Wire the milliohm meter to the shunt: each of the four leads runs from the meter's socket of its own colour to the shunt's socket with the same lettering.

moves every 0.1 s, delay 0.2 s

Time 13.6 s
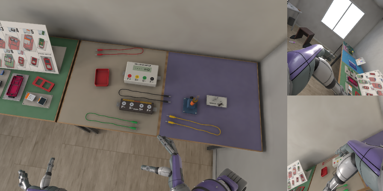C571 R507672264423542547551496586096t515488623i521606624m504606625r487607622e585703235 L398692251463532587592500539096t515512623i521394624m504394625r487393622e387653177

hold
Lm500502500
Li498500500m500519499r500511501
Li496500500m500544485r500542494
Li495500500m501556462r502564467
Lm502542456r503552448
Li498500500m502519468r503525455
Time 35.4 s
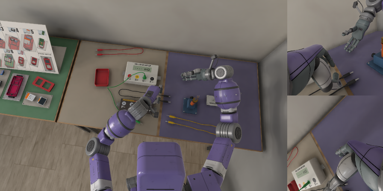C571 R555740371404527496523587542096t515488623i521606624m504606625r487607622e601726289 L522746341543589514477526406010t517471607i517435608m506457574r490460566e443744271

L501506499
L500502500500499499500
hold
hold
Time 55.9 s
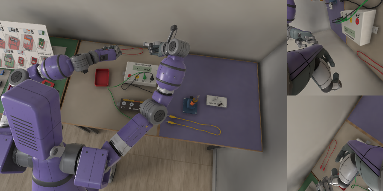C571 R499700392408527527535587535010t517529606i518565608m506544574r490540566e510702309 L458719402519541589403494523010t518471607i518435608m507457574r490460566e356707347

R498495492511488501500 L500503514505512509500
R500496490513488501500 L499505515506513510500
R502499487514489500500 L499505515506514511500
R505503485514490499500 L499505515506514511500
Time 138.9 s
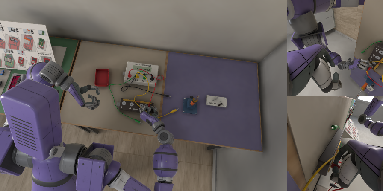C571 R507753331513535593401501514001t517535606i519556609m507545563r490543555e515727212 L452698324594532514499462592010t518471607i518435608m507457574r490460566e355719346

hold
hold
R501502500t503518489i504482487m500500501r500500501
Rt502510495i502492493m500499505r500498505
R500503500t501500499i500504498m500499506r500497509
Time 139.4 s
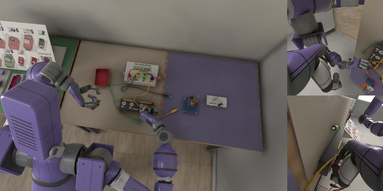C571 R507753331513535593401501514000t517535607i518555609m507545563r490543555e515727212 L452698324594532514499462592010t518471607i518435608m507457574r490460566e355719346

Rt501496501i499508499m500499507r500499507
Rt501494501i499508499m500500504r500500506
R500499500501500500500t501494501r500500503
Rt500498500i500502500m500500502
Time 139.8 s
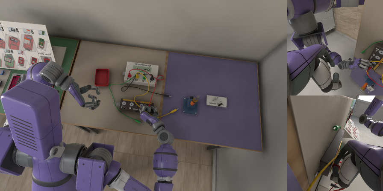C571 R507754331513535593401501514002t517534606i518559607m507543569r490541563e515727212 L452699324594532514499462592010t518471607i518435608m507457574r490460566e355719346

Rm500500504
Rt500501499i500499500
R500499500i500499500
hold
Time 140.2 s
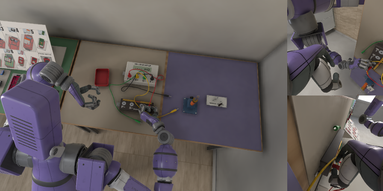C571 R507754331513534593401501514009t517529607i518564608m507543572r490541566e514728212 L452698324594532514499462592010t518471607i518435608m507457574r490460566e355719346

hold
R500496500
R501489501
R501485502
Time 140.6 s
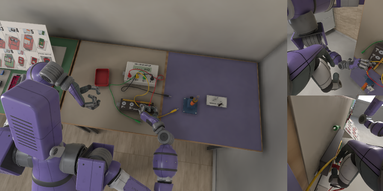C571 R507754331513534593401501514009t518530606i518563608m507543574r490541566e514728212 L452698324594532514499462592010t518471607i518435608m507457574r490460566e355719346

R501483502
R501487501
hold
hold
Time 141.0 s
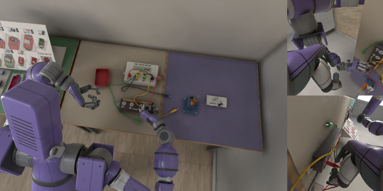C571 R507748331513534593401501514009t518530606i518563608m507543574r490541566e515726212 L452698324594532514499462592010t518471607i518435608m507457574r490460566e355719346

hold
R500499500t500505500i500495500
hold
R500500500i501495500
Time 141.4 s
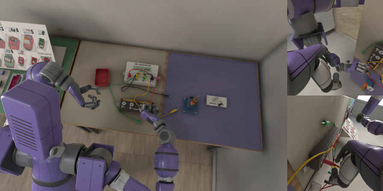C571 R507746331513534593401501514008t518531606i518563608m507543574r490541566e515725212 L452698324594532514499462592010t518471607i518435608m507457574r490460566e355719346

Ri501495500
Rt500501500i501495500
Rt500502500i500495500
Rt500502500i500495500
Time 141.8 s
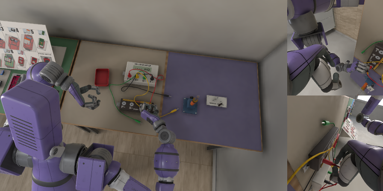C571 R507746331513534593401501514000t518535606i519556608m507543574r490541566e515725212 L452698324594532514499462592010t518471607i518435608m507457574r490460566e355719346

Rt500503500i500501500
Rt500503500i500501500
Rt500501500
Rt501502498i501494498m500500499
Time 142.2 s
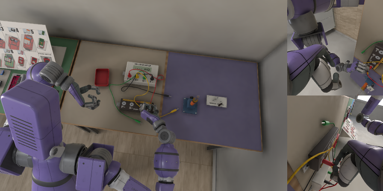C571 R507746331513534593401501514000t518537606i519554608m507543574r490541566e515725212 L452698324594532514499462592010t518471607i518435608m507457574r490460566e355719346

Rt500503498i501493497m500500497r500500498
R500501500r500500497
R501504500m500500497
R501506500t500504498i501494497m500500497r500500497
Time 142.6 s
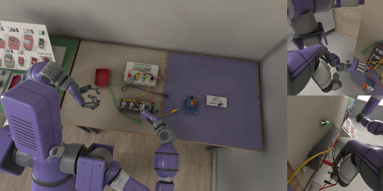C571 R507746331513534593401501514000t518538606i519553608m507544572r490541564e515725212 L452698324594532514499462592010t518471607i518435608m507457574r490460566e355719346

R501507499t501505498
R501508499t502505497i502493496m500500497r500501498
R501509499t502506497r500501498
R501510499i502491495
